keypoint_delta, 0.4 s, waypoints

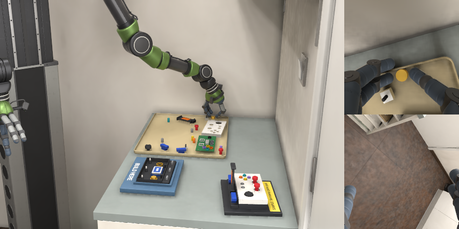R -492 530 1269, 37 82 -45, 52 -58 -63, 126, tips 0 -75 146, 12 74 147, -12 74 147. L 200 676 2005, 2 90 44, 87 20 -45, 20, tips 0 19 146, 12 -18 147, -12 -18 147. Base. Camera 1534, 0 32 95, 100 0 0

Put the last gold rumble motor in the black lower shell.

R500500500i500500500m500500500 L500504501504501496496499500t500500500i500500500m500500500
